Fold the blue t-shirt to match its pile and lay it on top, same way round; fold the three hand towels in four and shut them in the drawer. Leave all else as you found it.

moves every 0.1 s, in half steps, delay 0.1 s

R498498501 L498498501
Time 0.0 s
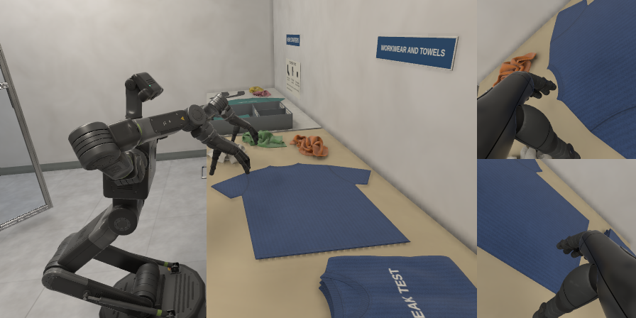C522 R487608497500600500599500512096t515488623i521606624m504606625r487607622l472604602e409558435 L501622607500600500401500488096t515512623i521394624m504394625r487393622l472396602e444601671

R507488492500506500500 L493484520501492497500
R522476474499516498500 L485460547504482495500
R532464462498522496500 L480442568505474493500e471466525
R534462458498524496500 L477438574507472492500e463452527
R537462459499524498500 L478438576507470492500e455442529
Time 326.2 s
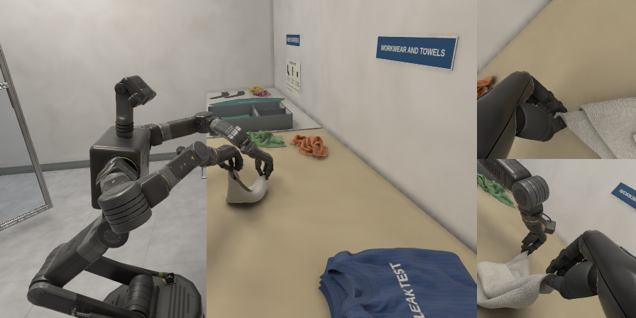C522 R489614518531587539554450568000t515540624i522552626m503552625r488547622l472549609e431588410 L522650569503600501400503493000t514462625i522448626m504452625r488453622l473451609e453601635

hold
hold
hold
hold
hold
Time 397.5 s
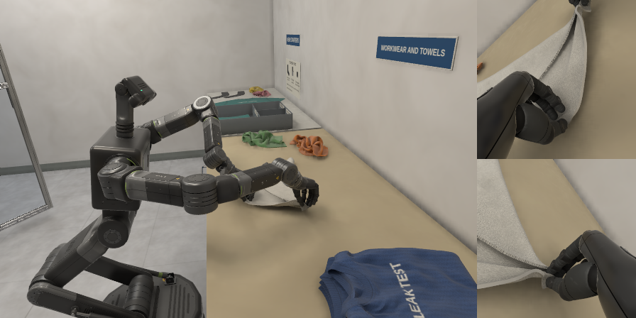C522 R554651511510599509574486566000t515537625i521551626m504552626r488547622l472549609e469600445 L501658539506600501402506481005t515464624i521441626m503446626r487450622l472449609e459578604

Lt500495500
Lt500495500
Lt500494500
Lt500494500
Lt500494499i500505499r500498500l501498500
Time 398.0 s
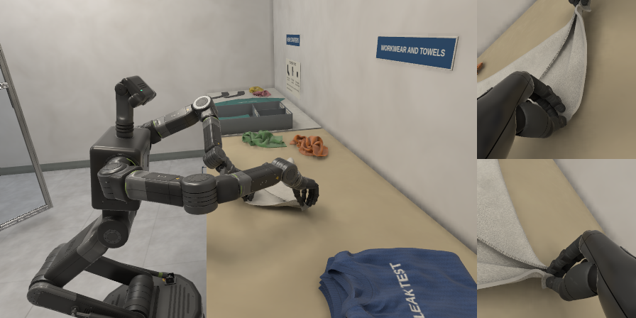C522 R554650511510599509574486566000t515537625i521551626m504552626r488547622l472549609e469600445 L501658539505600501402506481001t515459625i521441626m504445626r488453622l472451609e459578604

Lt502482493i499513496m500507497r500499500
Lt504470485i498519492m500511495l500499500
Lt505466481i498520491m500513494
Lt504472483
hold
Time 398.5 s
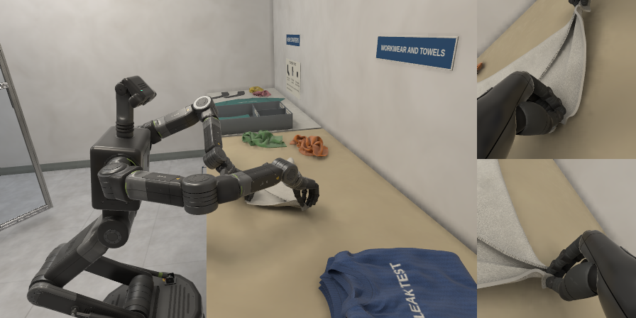C522 R554651511510599509574486566000t515537625i521551626m504552626r488547622l472549609e469600445 L501659539506600501402506481000t514443619i524450624m503448625r488452622l472450609e459578604

Lt505482488i496513494
Lt504489493i496509496m502506497
hold
Li499511495
Li500511494
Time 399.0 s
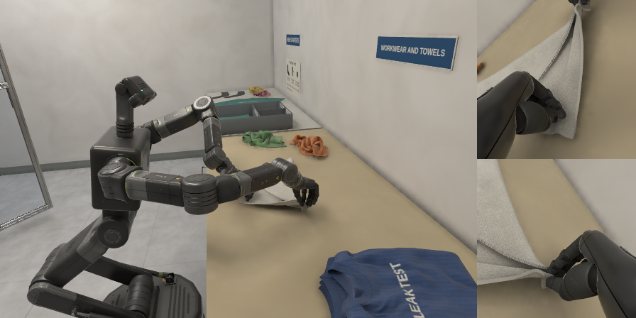C522 R554651511510599509574486566000t515537625i521551626m504552626r488547622l472549609e469600445 L501659539505600501402506481000t513436615i520452623m503450624r488452622l472450609e459578604

Lt506491495
R496498502 L495498503t504504502i500500499m501499500r499492501l498493501
R492498502 L496492502t502524508i501481503m500487502r499480502l497483502
R490496503 L496486502t500545510i502469504m500474502r499469501l500471500
R490496503 L498482501t500545510i501471503r501479499
R489498504 L498478501t499542510m500482501r501490498
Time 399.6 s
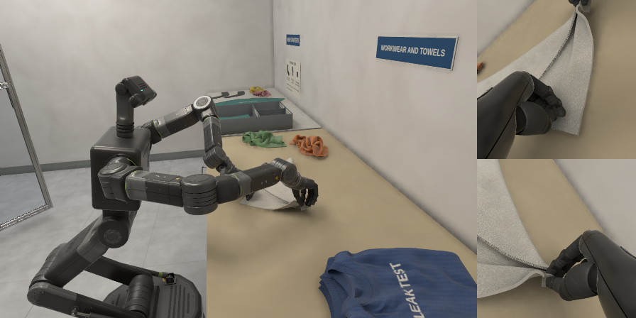C522 R553650512510599509574486566000t515537625i521551626m504552626r488547622l472549609e468600444 L501657539505600501402505481000t513450619i522439624m503436625r487427623l470427611e459577605

R489498504 L500480500t502522502i499490500m501490500r500495499l502494499
R488498507 L500484500500510500500t502510500
R488498507 L499488498500522500500i499498500r500497500e495494516
R488498507 L497488499499528498500e493492524
R488498507 L497488499499528498500e494492526
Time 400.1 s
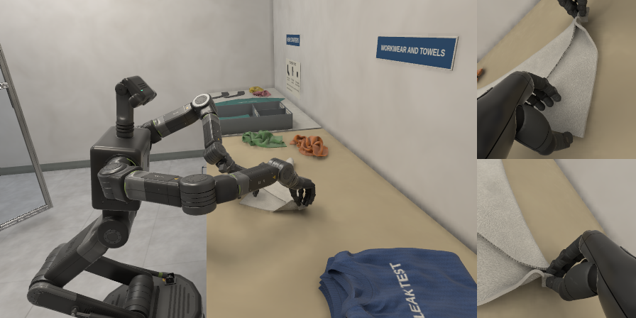C522 R550651512511599509574486566000t515537625i521551626m504552626r488547622l472549609e467599443 L501654538505600501401505491051t515486624i521420625m504420626r487419622l473417609e457575608

R488498507 L497490499500528500500
R489498504 L497490499500528500500
R489498504 L497488499500528500500
R489498506 L497488499500528500500
R488498507 L497490499500528500500
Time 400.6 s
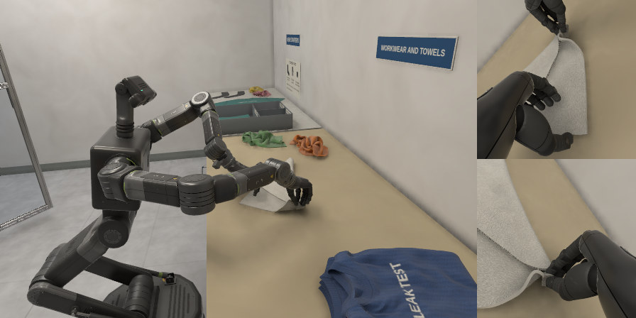C522 R548651513510599509574486566000t515537625i521551626m504552626r488547622l472549609e467599441 L501651538505600500401505516051t515486624i521420625m504420626r488419622l473417609e456574614

R488496507 L496490497498528501500
R487498505 L497490499498528501500e492496518
R489498506 L497488499500528500500e493498520
R489498506 L497488499499528498500e493500517
R489496506 L497490499498526501500
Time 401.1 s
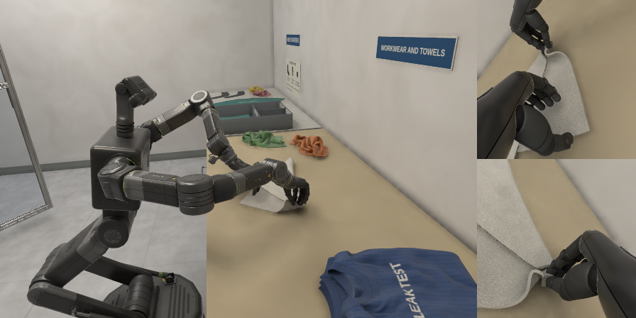C522 R546651515511599509574486566000t515537625i521551626m504552626r488547622l472549609e466598441 L500649537505600499408505539051t515486624i521420625m504420626r488419622l473417609e454574619

L498494501500516500500
R495498503 L498496501500506500500
hold
hold
hold
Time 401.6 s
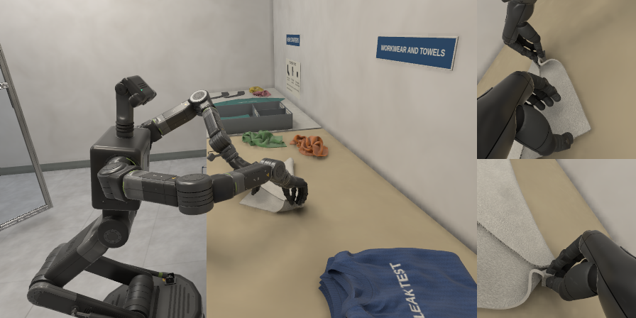C522 R545651515510599509574486566000t515537625i521551626m504552626r488547622l472549609e466598440 L500648536505600498413505549051t515486624i521420625m504420626r488419622l473417609e453574621

hold
hold
R497496504
L498498501
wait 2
L501510497500502500500
L502522492500504500500
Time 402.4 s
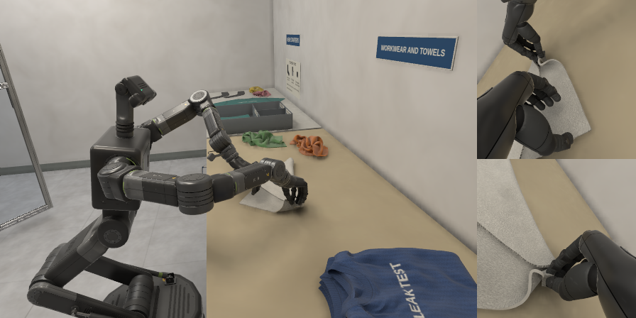C522 R545650515510599509574486566000t515537625i521551626m504552626r488547622l472549609e466598440 L501649536504600498413505549051t515486624i521420625m504420626r488419622l473417609e454575620

L506530490500506500500
L506528490
L502524495
L499516498499502498500
L498514501
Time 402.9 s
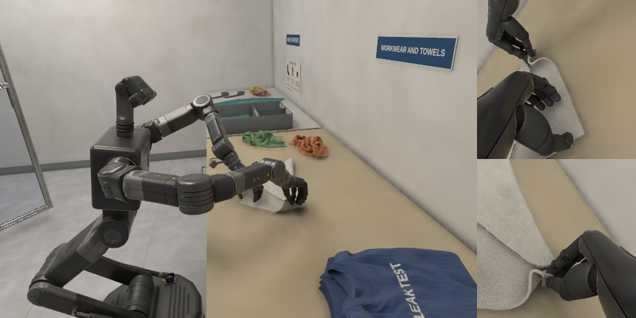C522 R545651515510599509574486566000t515537625i521551626m504552626r488547622l472549609e466598441 L502656534504600498414505551051t515486624i521420625m504420626r488419622l473417609e456580618

L498514501
L498516501
L496514502
L497510504
hold
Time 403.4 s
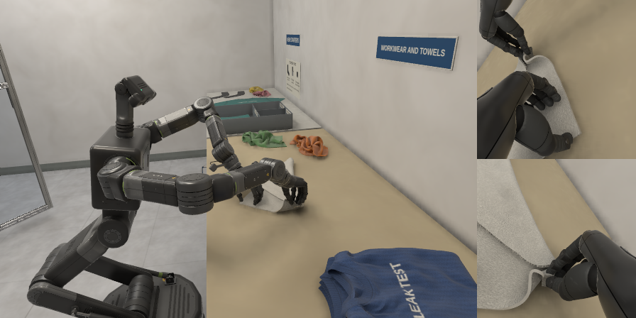C522 R544650515511599509574486566000t515537625i521551626m504552626r488547622l472549609e466598441 L502658534505600497415505552051t515486624i521420625m504420626r488419622l473417609e457582618

hold
Lt501497501i500503500m500503500r500503500l500502500
Lt500491501i500508500m500509500r500509500l500508500
Lt500488500i500512500m500513500r500512500l500511500
Lt500488500i500512500m500513500r500512500l500511500
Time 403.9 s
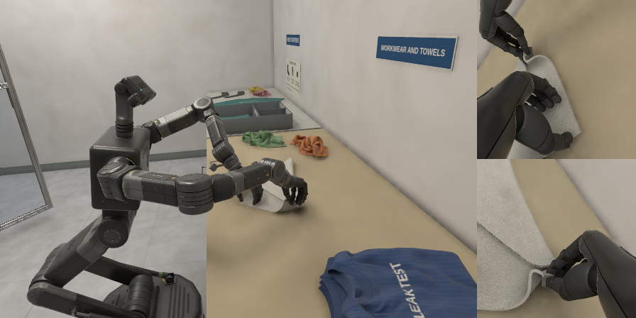C522 R544650515510599509574486566000t515537625i521551626m504552626r488547622l472549609e466598441 L502658534504600498415505552040t514482625i521427625m504427626r488427622l473425609e457582618

Lt501488500i500512500m500512500r500512500l500511500
Lt501489500i500505500m500506500r500506500l500505500
Lt501496500i500503500m500502500r500505500l500505500
Lt502487496i500508498m500505498r500507500l500508500
Lt504476491i499515495m500510496r500507500l500509500
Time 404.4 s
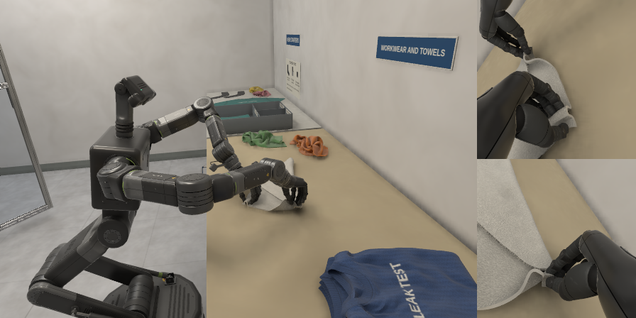C522 R544651515510599509574486566000t515537625i521551626m504552626r488547622l472549609e466598441 L502658534505600498415505552016t514470624i521439625m504438625r488440622l472437609e457582618

L496508502t504470487i499517493m500511496
Lt503477490i499515494
Lt503482493i500514495r500501500l500501500
Lt503486495i500513496m501506498r500501500l500501500
Lt504489496i499512496r500502500l500502500
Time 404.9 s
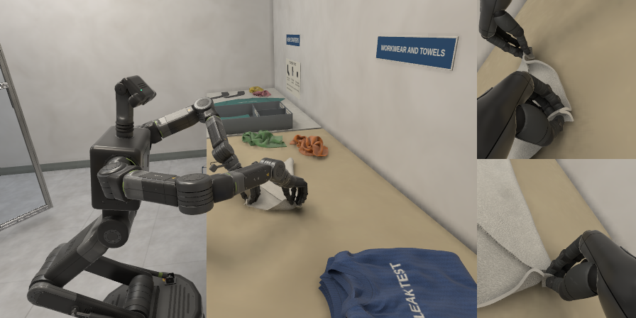C522 R545650515510599509574486566000t515537625i521551626m504552626r488547622l472549609e466598441 L502659534505600497415506552002t514459621i521442625m504442625r488445622l472444609e457582619

Lt503493498i499510497m501506498r500503500l500503500
Lt502497500i499507498m500505499
Lt502500501i500506499m500504499
Lt502501501i500505499m500504499r500502499
Lt502502501i500504499l500501500
Lt502502501i500503499
Lt502502501m500502500
Lt502502501i500502500
Lt502502501
Lr500501500
Ll500501500
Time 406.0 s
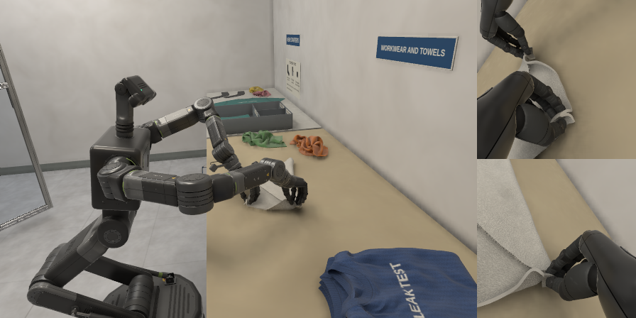C522 R545650515510599509574486566000t515537625i521551626m504552626r488547622l472549609e466598441 L502658534505600497415506552006t514465624i521443626m504444626r487450622l472448609e457582619

Lr500501500
Lt501502501
hold
Lr500501500
Lm500502500
Lt502494499i499506498m500504499
Lt503483494i499512496m500507497
Lt505471487i499518492m500510495r500501500l500501500
Lt505469485i499519491m501511495
Lt505469485
Li497518492r500502500l500501500
hold
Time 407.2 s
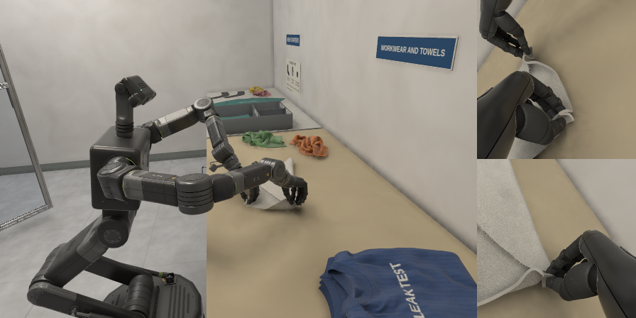C522 R544650515510599509574486566000t515537625i521551626m504552626r488547622l472549609e466598441 L502658534505600497415506552002t514462623i523445625m505446625r487450622l472449609e457582619

Lt505469485i497519492m500511495l500501500
Lm500512495r500502499
Ll500501500
Lt507469485i499520491
Lm501512495
hold
Lt508468485
hold
R498496501 L496504505
R496486502500498500500 L495490507e496490502
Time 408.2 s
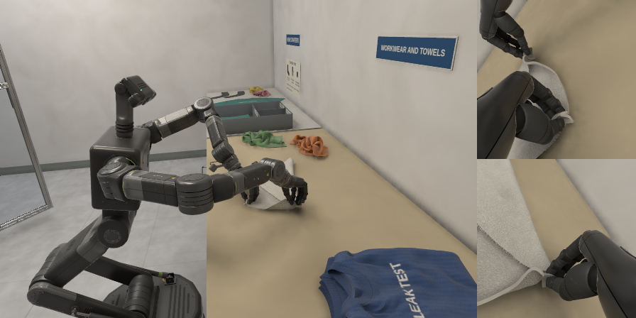C522 R544650515510599509574486566000t515537625i521551626m504552626r488547622l472549609e466598441 L502658534505600497415506552001t511462623i519446626m504447626r487452622l472451609e457582618

R496474500500496500500 L493472508499498498500i500521490e491478505
R493466499500494500500 L491458509t508468484e486470512
R493464499500494500500 L489450508498500496500m501513494
R493466499500494500500 L489452508498500496500i498521491
R496466500500494500500 L493452508496500497500
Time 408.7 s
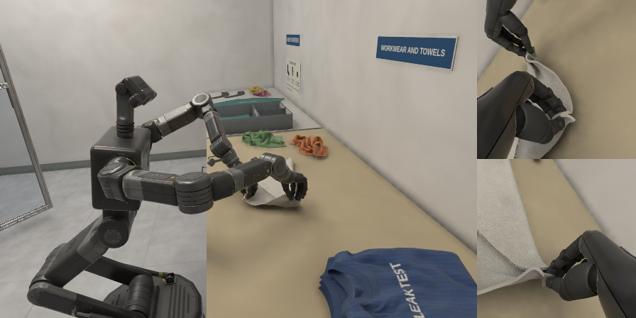C522 R544644515510599510571486569000t515537625i521551626m504552626r488547622l472549609e465596440 L501650535507600496415508551001t512462623i522446626m503446626r487452622l472451609e454576621

R496468500498494501500 L493454508496500497500t507467484
R496468500500494500500e499486503 L491454509498500496500i498521490
R496468500500494500500 L490452508498500496500t508466483m503514493
R495466498500494500500 L490450508498500496500e481470511
R494466501500494500500 L491454509498500496500
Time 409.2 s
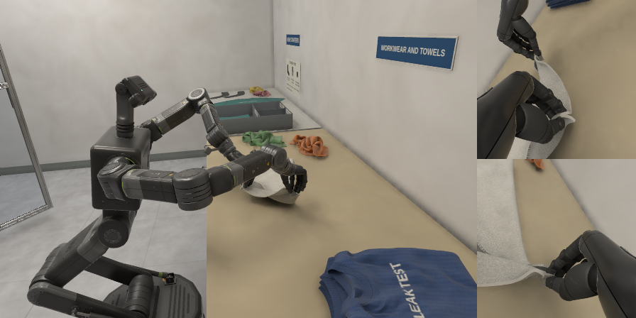C522 R543636515509599510567486573000t515537625i521551626m504552626r488547622l472549609e465593440 L499639537510599494415511551000t512462624i522447626m505446627r487452622l472451609e449570625

R494466501500494500500 L491452509498502496500
R485456501503496496500 L491448516497502495500
R474442503506498494500 L490440524493502492500
R467434502510500492500 L489436529492504490500
R467434502510500492500 L486436528492504490500e463484541
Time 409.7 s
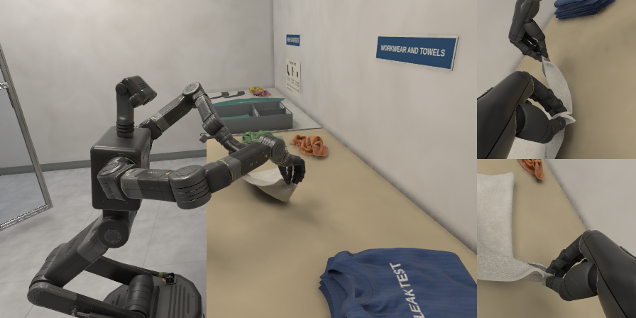C522 R540625515511598514564482574000t515537625i521552626m504552626r488547622l472549609e462590436 L498626541515598491416518552000t513462624i522447626m506446627r487452621l472451609e443565632

R469436501509500491500e479478478 L489434529494504489500e461480537
R470438503508500493500 L490436528494504489500e463486536
R468436504510500492500 L490436528492504490500e466494537
R467438502510500492500 L489438529492504490500e466498537
R469436501510500492500 L489436529492504490500e464496534
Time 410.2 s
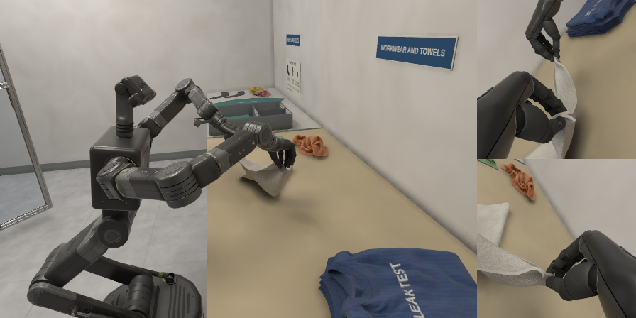C522 R532610515519596522563472572000t515537625i521552626m504552626r488547622l472549609e456585430 L495610547523596484420528553000t513462624i522447626m506446627r487452621l472451609e433562642

R469434501510500492500 L489436529492504490500
R468434504510500492500 L490436528492504490500
R470436503507500492500 L490438528494504489500
R468436504508500493500 L490438528494504489500
R467438502510500492500 L489436529492504490500e469500522
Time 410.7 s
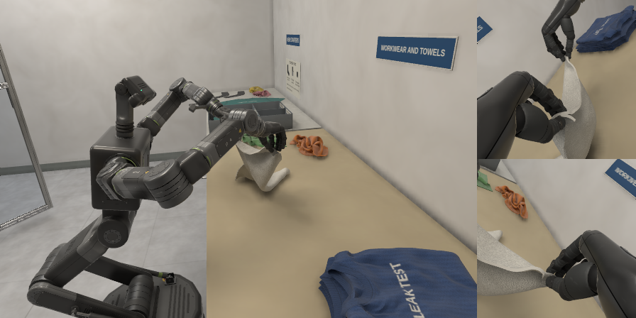C522 R525593516525592529561462570000t515537625i521552626m504552626r488547622l472549609e452582427 L493594554531592478425538554000t513461623i522447626m507446627r487452621l472451609e424562650

R467436502510500492500 L489434529492504490500
R469436501510500492500e485484493 L488436527492504490500
R469434501509498491500e485482494 L488438527494504489500
R469436501509500491500e485486493 L489436526494504489500
R462436502509502491500e485486493 L487436523492502490500
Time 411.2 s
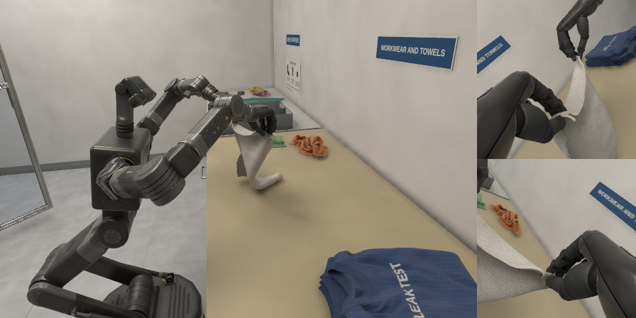C522 R518577516531588536557452566000t515538625i521552626m504552626r488547622l472549609e447578424 L491578561538588471431548554000t513461623i522447626m507446627r487452621l472451609e417563655

R457440501510504492500e481486490 L483440519492500490500
R454440500510504492500e478484489 L481440515492500489500
R453440501509504491500 L480440513492500489500
R455440502509504491500 L480440513492500490500
R455440502509504491500 L481440515492500490500
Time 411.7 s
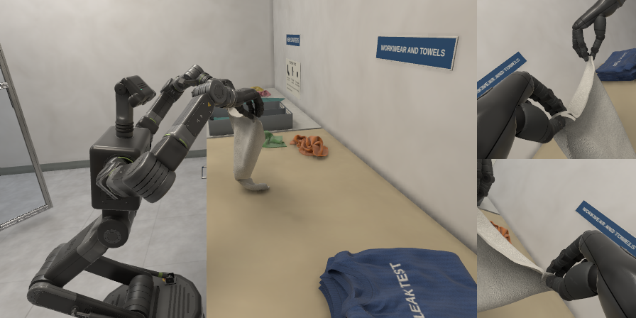C522 R507562517539582542556443560000t515538624i521552626m504552626r488547622l472549609e442575422 L488563565545582465436558550000t513461623i522446626m507445627r487452621l472451609e412563658

R455440502509504491500 L481440515492500490500
R453440501509506491500 L481440515492500490500
R453438501509506491500 L480438513492500489500e481494503
R453438501509504491500e481478499 L480440513492500489500
R455440502509504491500e481478499 L480440513492500489500
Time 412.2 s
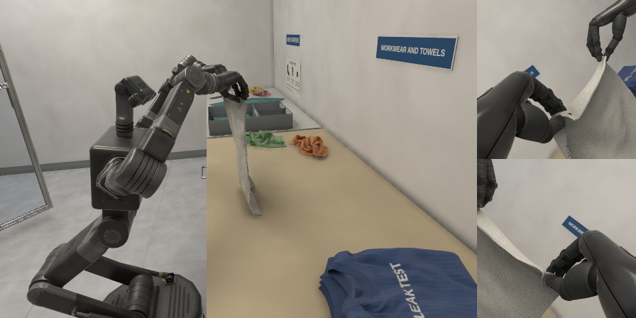C522 R497547517548575546553434553000t515538624i521552626m504552626r488547622l472549609e438571421 L484547568552575459441566546000t513461623i522446626m507445628r487452621l472451609e408563659

R455440502509504491500e482478501 L481440515492500490500e504506503
R455442502510504492500e485480501 L481440515492500490500
R457444501510504492500 L484446513492500490500
R470462500506504494500 L486462508
R487484501503502496500
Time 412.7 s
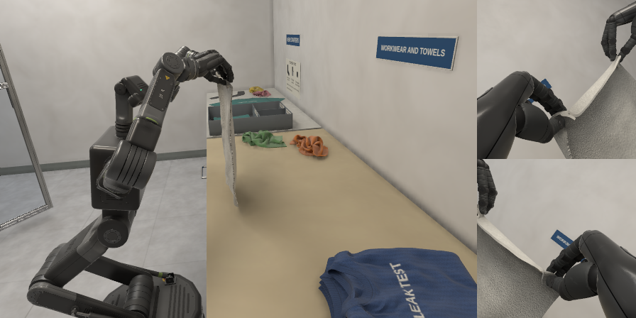C522 R487532518554568550550426545000t515538624i521553626m504552626r488547622l472549609e434566421 L480533571558567455447574542000t513461623i522446626m507445628r487452621l472451609e407563660

hold
hold
R499498498
hold
hold
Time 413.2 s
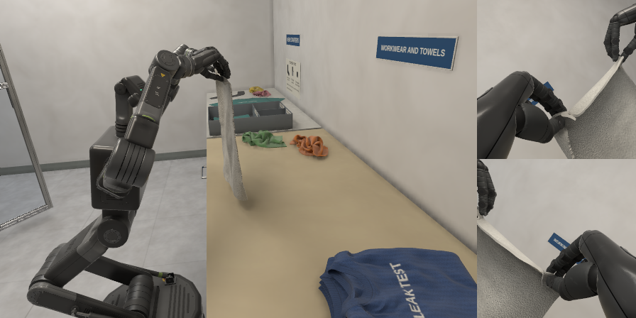C522 R486532518555567550550426545000t515538624i521553626m504552626r488547622l472549609e434566421 L479532571558567455447574542000t513461623i522446626m507445628r487452621l472451609e407563660

R496498497
R498498496 L497498499
hold
hold
hold
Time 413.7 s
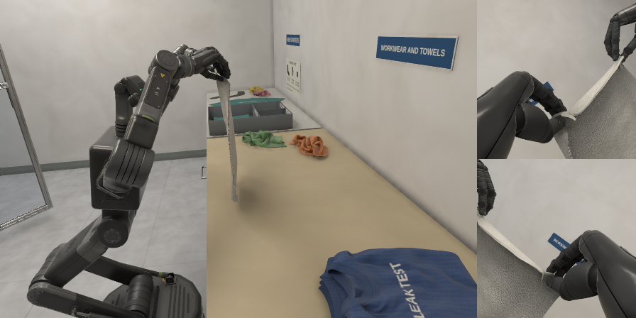C522 R486532517555567550550426545000t515538624i521553626m504552626r488547622l472549609e434566421 L479532571558567455447574542000t513461623i522446626m507445628r487452621l472451609e407563660

hold
hold
hold
hold
hold
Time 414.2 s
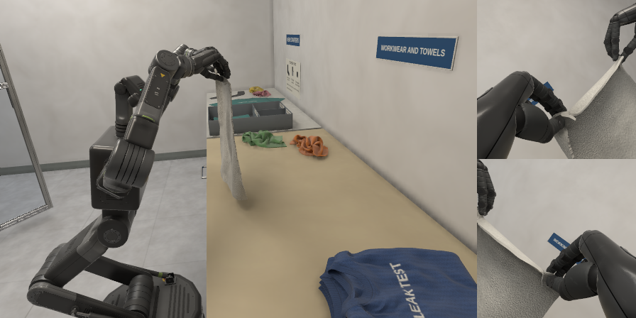C522 R486532517555567550550426545000t515538624i521553626m504552626r488547622l472549609e434566421 L479532571558567455447574542000t513461623i522446626m507445628r487452621l472451609e407563660

hold
hold
hold
hold
hold
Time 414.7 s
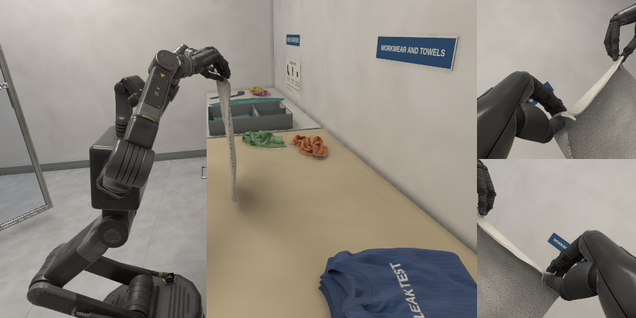C522 R486532517555567550550426545000t515538624i521553626m504552626r488547622l472549609e434566421 L479532571558567455447574542000t513461623i522446626m507445628r487452621l472451609e407563660

hold
hold
hold
hold
hold
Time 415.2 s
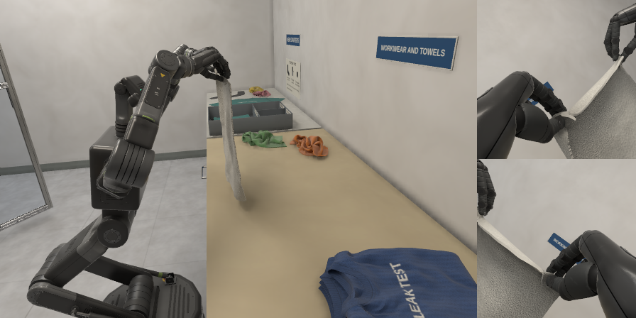C522 R486532517555567550550426545000t515538624i521553626m504552626r488547622l472549609e434566421 L479532571558567455447574542000t513461623i522446626m507445628r487452621l472451609e407563660

hold
hold
hold
hold
hold
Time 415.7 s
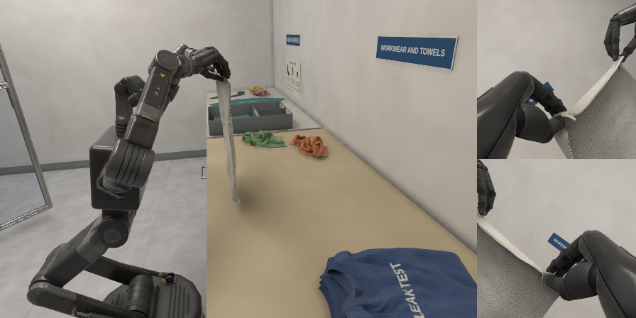C522 R486532517555567550550426545000t515538624i521553626m504552626r488547622l472549609e434566421 L479532571558567455447574542000t513461623i522446626m507445628r487452621l472451609e407563660

hold
hold
hold
hold
hold
